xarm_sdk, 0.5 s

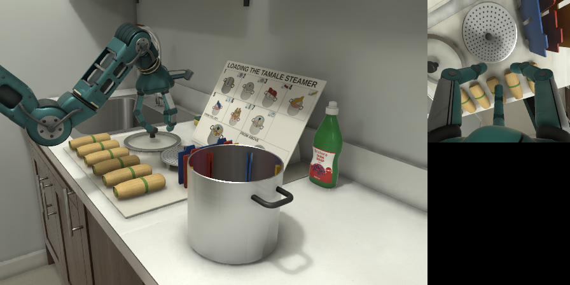R 371 -421 141, 3 -13 -99, -96 28 -7, 49, tips 0 -33 152, 28 16 153, -28 16 153. Camera -593 -561 449, 94 0 -35, 1 -100 2
arm.set_servo_cartesian([371.4, -421.5, 140.8, -176.0, -6.7, -106.8])
arm.set_gripper_position(284)
arm.move_thumb(0.0, -33.2, 152.3)
arm.move_index(28.5, 16.4, 152.6)
arm.move_middle(-28.5, 16.4, 152.6)

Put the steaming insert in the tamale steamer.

arm.set_servo_cartesian([412.6, -469.6, 120.9, -176.1, -6.9, -116.2])
arm.move_thumb(0.0, -32.9, 152.5)
arm.move_index(28.5, 17.0, 152.7)
arm.move_middle(-28.5, 17.0, 152.7)
